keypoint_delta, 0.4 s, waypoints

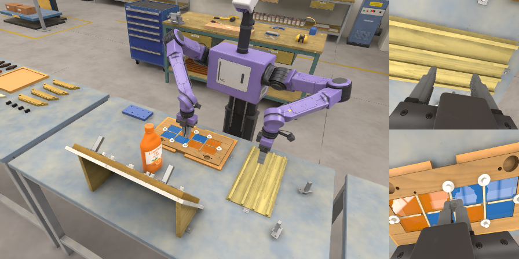R -11 789 980, 0 100 1, -89 -1 46, 11. L 340 757 802, 0 100 0, 46 0 89, 67. Base. Camera 865, 2 61 79, 100 -4 0

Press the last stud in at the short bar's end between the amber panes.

R565515439490500503510501493 L500500500 B500500500
